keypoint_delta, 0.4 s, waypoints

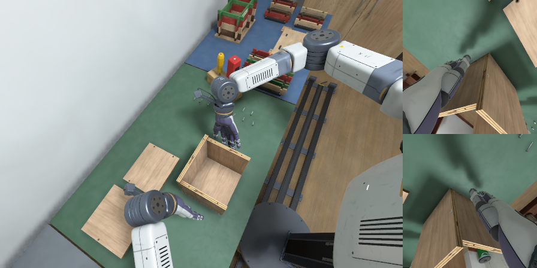R 29 635 274, -31 46 -83, 46 84 29, 29, tips 55 104 74, 27 143 97, 4 153 102, -17 141 103, -40 123 85. L -47 634 139, 56 45 70, 1 -84 54, 28, tips 55 -104 75, 26 -141 101, 4 -153 102, -17 -145 98, -40 -123 85. Base. Camera 773, -3 88 47, 100 3 0

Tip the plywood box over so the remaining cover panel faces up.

R489525481498497498502504501t500500500i501501500m500500500r500504495l500500499 L510525519500496503500503498t500500500i500499498m500500500r500501501 B500500500
